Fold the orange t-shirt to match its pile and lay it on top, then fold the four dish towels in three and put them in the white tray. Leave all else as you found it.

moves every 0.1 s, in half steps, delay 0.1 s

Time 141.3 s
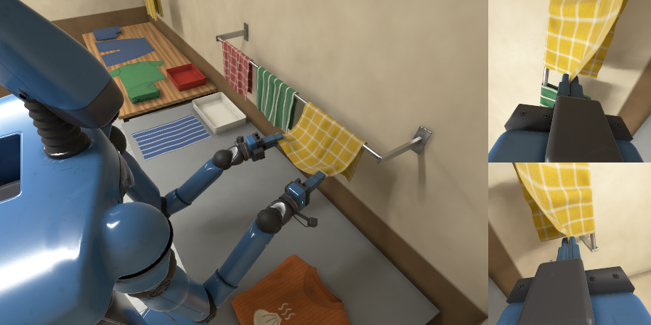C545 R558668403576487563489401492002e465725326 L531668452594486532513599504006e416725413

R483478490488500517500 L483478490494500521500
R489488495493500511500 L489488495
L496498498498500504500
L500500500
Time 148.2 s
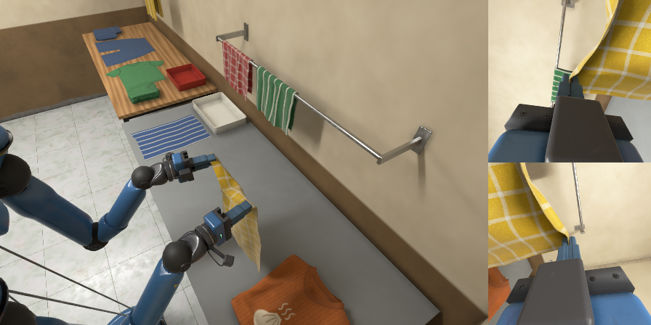C545 R500665371577496564497400498002e412724298 L473665420595497532503600501006e364724384

hold
hold
hold
hold
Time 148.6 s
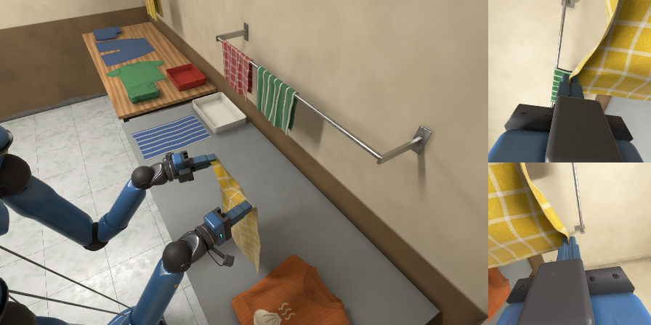C545 R500665371577496564497400498002e412724298 L473665420595497532503600501006e364724384

hold
hold
B500503500
B500509500
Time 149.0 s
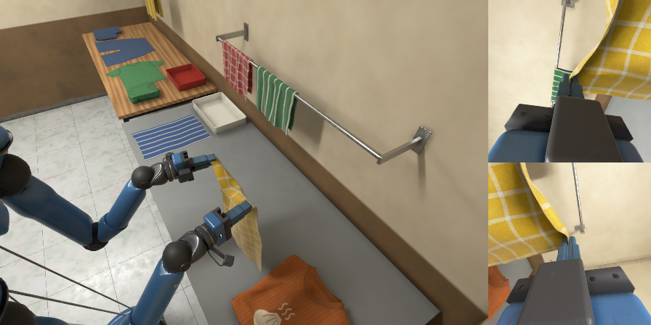C545 R500665371577496564497400498002e411724298 L473665420595497532503600501006e364724384

B501518500
B501527500
B502535501
B502541501
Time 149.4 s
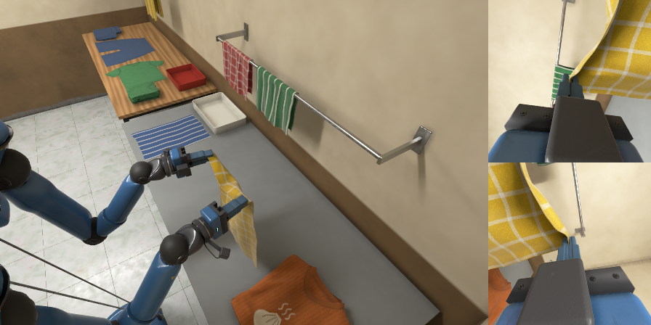C545 R495665381577496564497400497002e407724308 L468665429595497532503600502006e359724394

B502547501
B502552500
B503556500
B503558501
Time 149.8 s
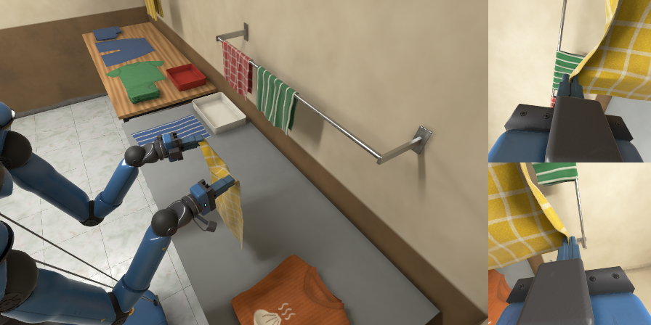C545 R485665402577496564497400498002e396724329 L458665450595497532503600501006e349724415

B503559501
B503560501
B503560501
B502557501
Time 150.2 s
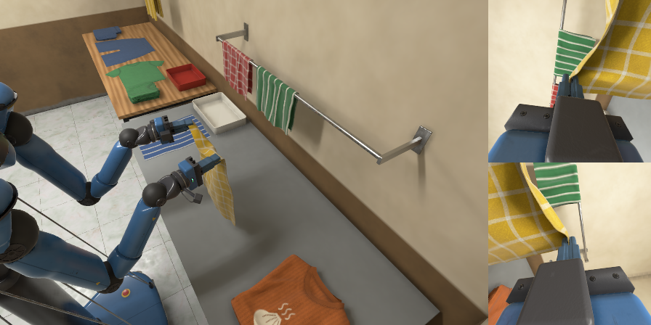C545 R472665427577496564497400498002e384724353 L445665476595497532503600501006e336724439

B502553501
B502549501
B503544500
B502538500
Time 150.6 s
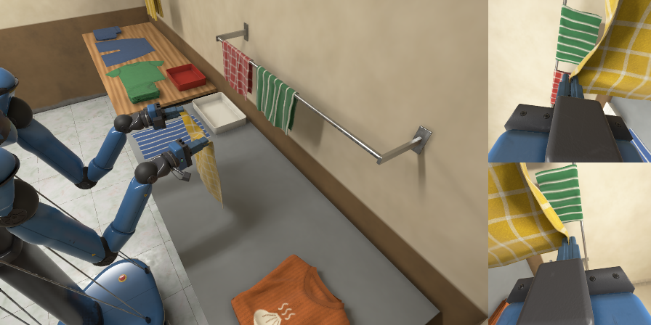C545 R462665448576496564497400498002e374724373 L435665496595496532503600501006e326724459

B502531500
B501523501
B501515500
B500507500
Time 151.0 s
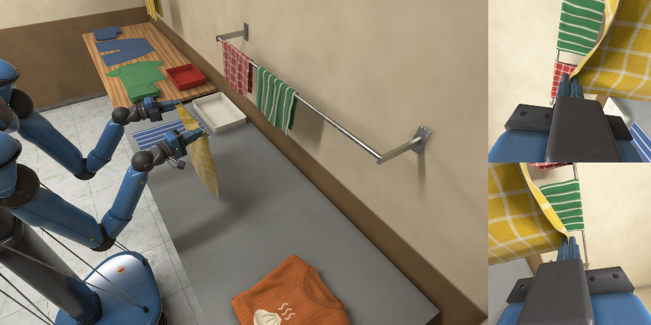C545 R457665458576496564497400498002e369724383 L430665506595497532503600501006e321724469

hold
hold
hold
hold
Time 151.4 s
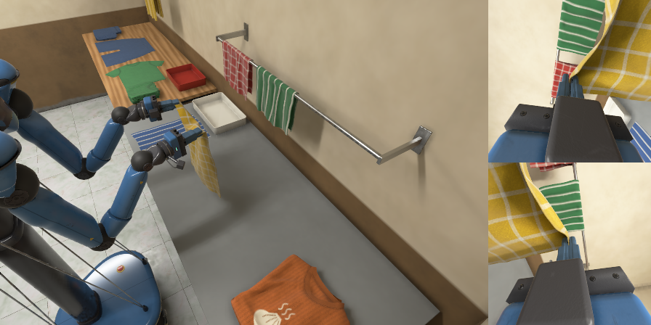C545 R457665457576496564497400498002e369724383 L430665505594497533503600501006e321724469

hold
hold
hold
hold
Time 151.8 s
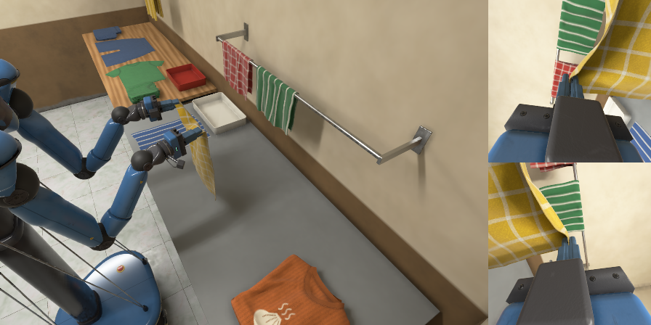C545 R457665458576496564497400498002e369724383 L430665506594497533503600501006e321724469

hold
hold
hold
hold
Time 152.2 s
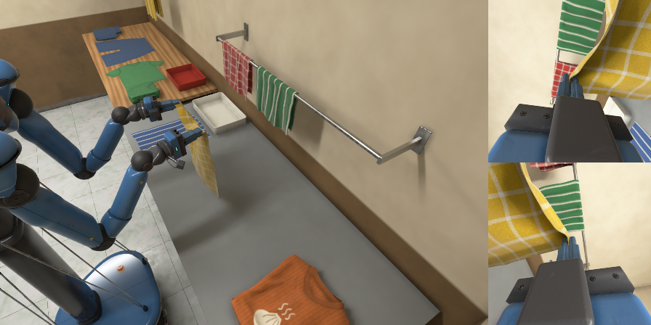C545 R457665457576496564497400498002e369724383 L430665506594497533503600501006e321724469

hold
hold
hold
hold
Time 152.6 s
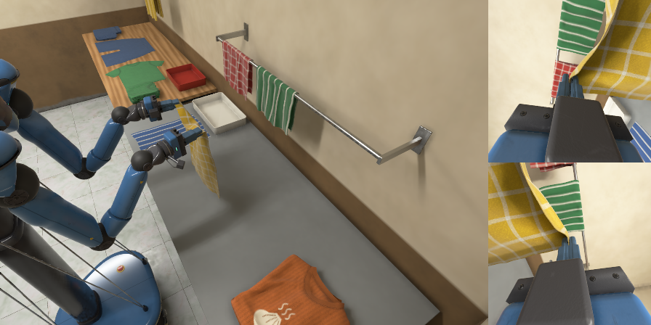C545 R457665458576496564497400498002e369724383 L430665506594497533503600501006e321724469

hold
hold
hold
hold
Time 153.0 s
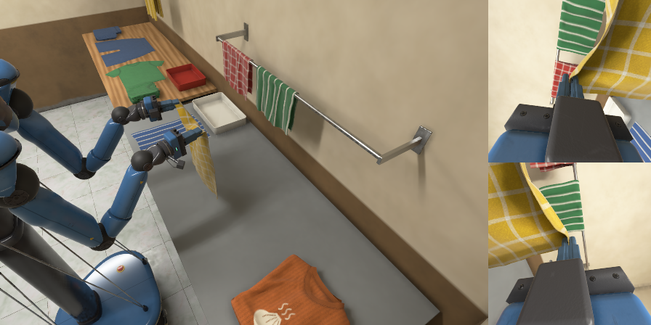C545 R457665458576496564497400498002e369724383 L430665506594497533503600501006e321724469

hold
hold
hold
R494508497496500504500 L494506497498500504500
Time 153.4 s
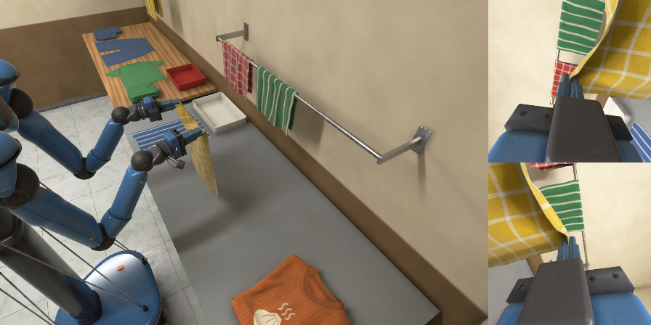C545 R457665458576496564497400498002e369724383 L430665506594497533503600501006e321724469

R485516491493500509500 L487514493497500510500
R483520490493500509500 L483518492495502513500
R485522491493498509500 L483518490495502513500
R485524493491498511500 L485520491497500512500
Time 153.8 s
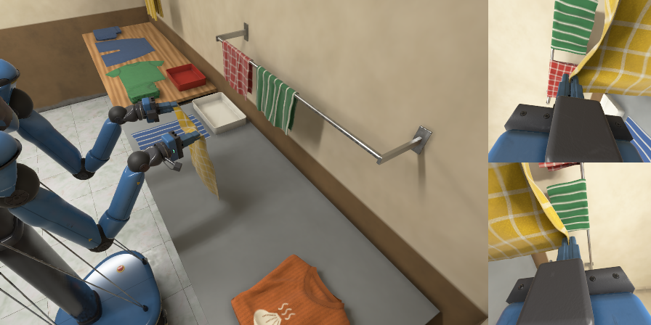C545 R454670456576505565503400503002e367725382 L427669504595505532495600498006e319725469

R487524493491500511500 L489522493495500513500
R489524493491500511500 L491522495495500513500
R491526495491500511500 L491522495495500513500
R491528495491500509500 L491524495495500513500
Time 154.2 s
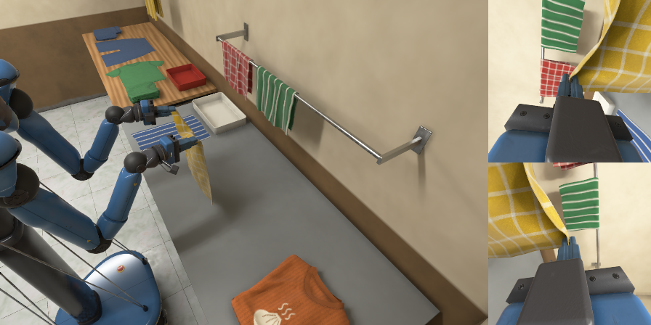C545 R451675454575515564512401510002e366725381 L424674503594515532486599495006e319725468

R491528495491500509500 L491524495497502512500
R494526497493500509500 L494524497497502512500
R496526498493500509500 L496524498497500510500
R498528498493500509500 L498526498497500508500
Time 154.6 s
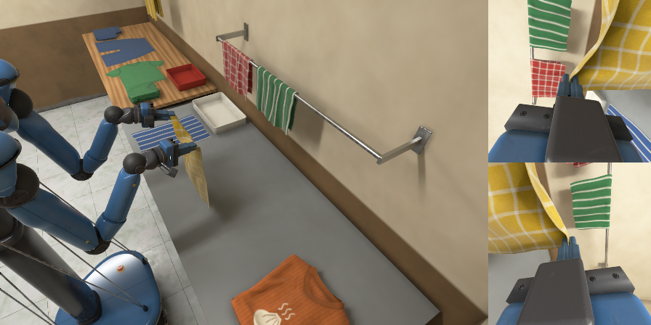C545 R450682454574524563518403516002e365725380 L423680502592524530477597493006e318725468

R500528500495500507500 L500528500497500508500
R504528502494500505500 L504528502497500508500
R506526503496500504500 L506526503499500506500
R513526507496500504500 L513526507498500504500
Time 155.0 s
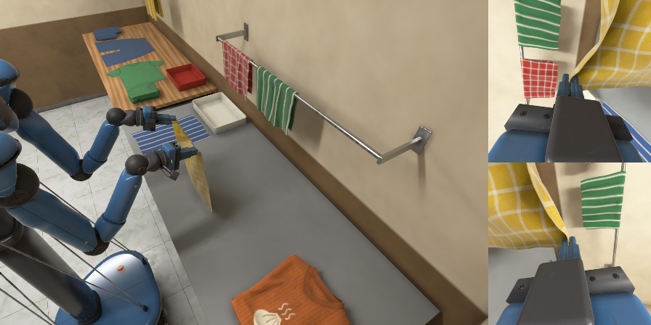C545 R451688454573529562522404519002e364726380 L424686502591530530472595491006e317725468

R517526510496500504500 L517528510498498504500
R521526512496500504500 L521526514498498504500
R525526514 L523526514498500504500
R525526514498502502500 L525526514498500504500
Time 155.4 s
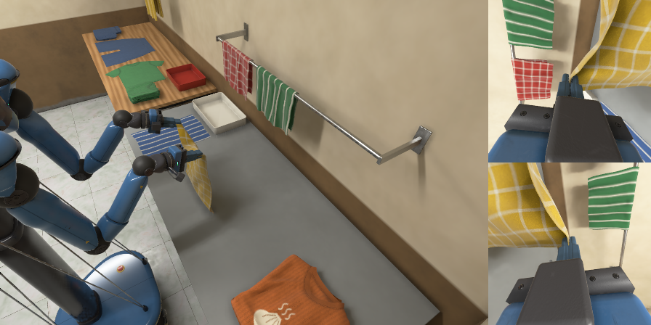C545 R456694457572533562525406522002e366725381 L428692505589533530469594490006e318725468

R523528512498502502500 L525526514498498504500
R521530514498502502500 L523528514
R523528514498502502500 L521530512500500502500
R523528514498500504500 L523528512498500502500
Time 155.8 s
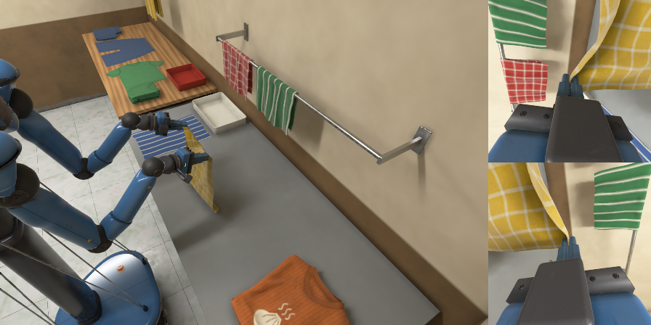C545 R461700460572535560527406522002e368725382 L434699508588535530466594489006e320724469

R525530514498500502500 L525528514498498502500
R525530514498502502500 L526530516500498504500
R525528514498502502500 L525530514
R527528514498500502500 L525530514498500502500
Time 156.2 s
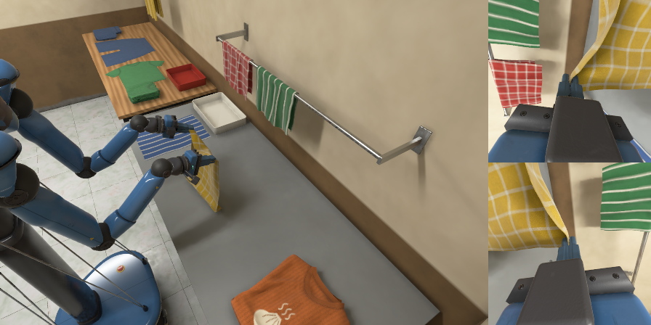C545 R467707463572537559529407523002e370724384 L440705511587537531465593488006e323723470

R527530514498500502500 L526528516498498502500
R526528516498502502500 L528526515
R528528515 L528528515498500502500
R528528515498502502500 L528528515498500502500
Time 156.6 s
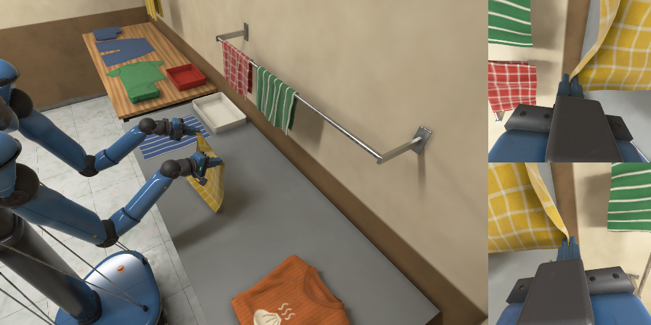C545 R473714466572539558530408524002e374722386 L446712515587539531463592487006e327722472

R528528515 L528528515
R526526516 L526528516500498502500
R525526514 L526526516
R525524514498500502500 L525524514
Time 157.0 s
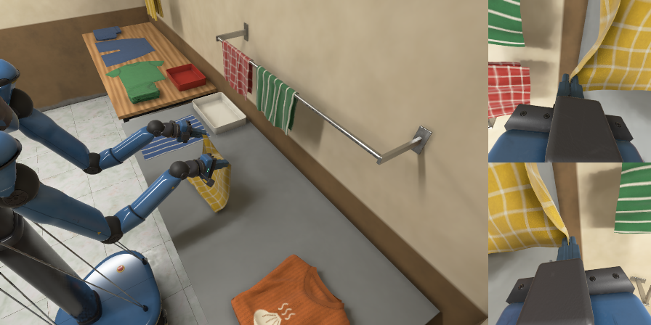C545 R479720470572539557531408524002e377721389 L452718518586540532462592486006e331720474

R523524514 L523522514
R523522514500502500500 L523524514498500502500
R523522512500502500500 L523522512
R521520512 L521520512500498500500
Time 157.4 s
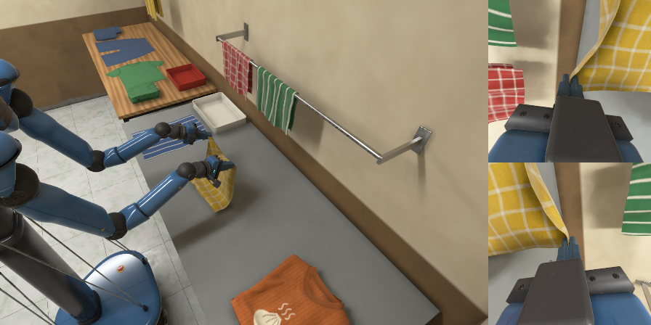C545 R485726473572540556532409525002e381719392 L458723522586541532462591486006e335718475

R519518510 L517518510
R511510505 L511508505
hold
hold
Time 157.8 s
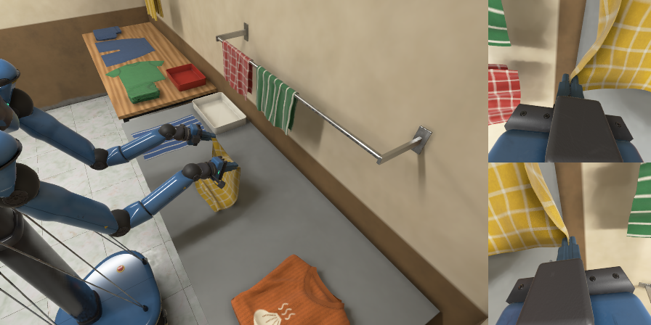C545 R488728475572540556532409525002e383718393 L461726523585541532462591485006e337717476

R498498500
L500500500
hold
hold
